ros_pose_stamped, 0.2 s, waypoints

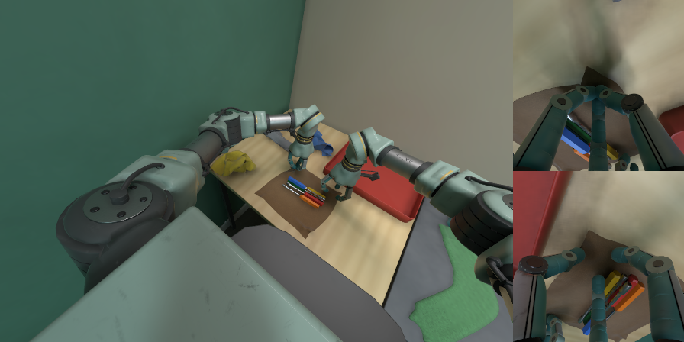R 553 51 32, 0 0 -100, -100 6 0, 39, tips 0 -28 146, 24 14 147, -23 13 146. L 580 231 22, 0 0 -100, 100 -6 0, 0, tips 0 2 147, 3 -7 147, -7 -4 144. Base. Camera 86 51 590, 49 41 -77, 64 -77 0
right_pose: {position: {x: 0.5531, y: 0.0507, z: 0.0317}, orientation: {x: -0.686, y: 0.728, z: 0.000, w: 0.000}}
right_gripper: {position: 0.0387}
right_thumb: {thumb_x: 0.0000, thumb_y: -0.0277, thumb_z: 0.1462}
right_index: {index_x: 0.0237, index_y: 0.0135, index_z: 0.1465}
right_middle: {middle_x: -0.0235, middle_y: 0.0134, middle_z: 0.1463}
left_pose: {position: {x: 0.5798, y: 0.2307, z: 0.0223}, orientation: {x: 0.729, y: 0.684, z: 0.000, w: 0.002}}
left_gripper: {position: 0.0000}
left_thumb: {thumb_x: 0.0000, thumb_y: 0.0023, thumb_z: 0.1475}
left_index: {index_x: 0.0033, index_y: -0.0069, index_z: 0.1475}
left_middle: {middle_x: -0.0070, middle_y: -0.0040, middle_z: 0.1439}
base: {forward: 0.0000, left: 0.0000, turn_left: 0.000}

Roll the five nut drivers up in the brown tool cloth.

right_pose: {position: {x: 0.5530, y: 0.0505, z: 0.0282}, orientation: {x: -0.686, y: 0.728, z: 0.000, w: 0.000}}
right_gripper: {position: 0.0391}
right_thumb: {thumb_x: 0.0000, thumb_y: -0.0275, thumb_z: 0.1461}
right_index: {index_x: 0.0233, index_y: 0.0139, index_z: 0.1465}
right_middle: {middle_x: -0.0235, middle_y: 0.0141, middle_z: 0.1464}
left_pose: {position: {x: 0.5800, y: 0.2308, z: 0.0223}, orientation: {x: 0.729, y: 0.685, z: 0.001, w: 0.002}}
left_gripper: {position: 0.0271}
left_thumb: {thumb_x: 0.0000, thumb_y: -0.0221, thumb_z: 0.1305}
left_index: {index_x: -0.0235, index_y: 0.0129, index_z: 0.1233}
left_middle: {middle_x: 0.0143, middle_y: 0.0082, middle_z: 0.1278}
base: {forward: 0.0001, left: 0.0001, turn_left: 0.000}
